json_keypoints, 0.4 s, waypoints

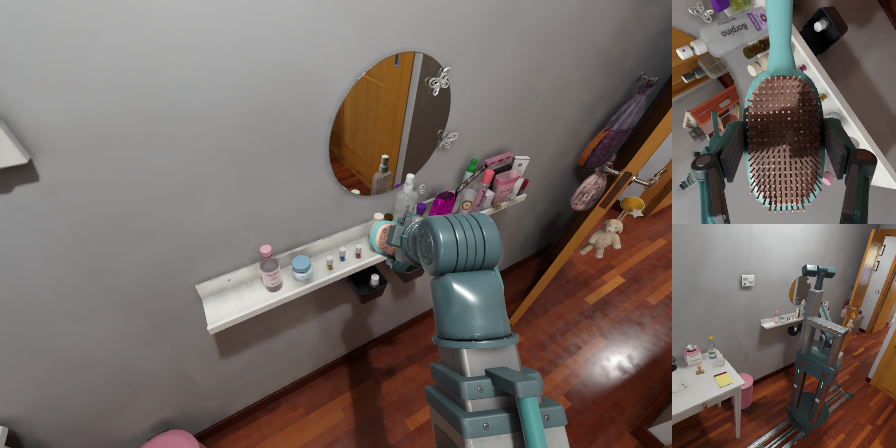R 344 472 1190, 38 60 -71, -64 -38 -66, 68. Base. Head 52 42. Camera 7 237 1593, 46 58 -67, 79 -61 0
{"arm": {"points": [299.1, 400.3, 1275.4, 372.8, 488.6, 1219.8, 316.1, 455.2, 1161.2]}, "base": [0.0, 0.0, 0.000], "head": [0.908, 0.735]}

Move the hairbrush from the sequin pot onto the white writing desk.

{"arm": {"points": [298.4, 399.1, 1276.0, 368.9, 485.7, 1217.2, 318.7, 456.2, 1165.3]}, "base": [-60.7, 11.1, 0.196]}
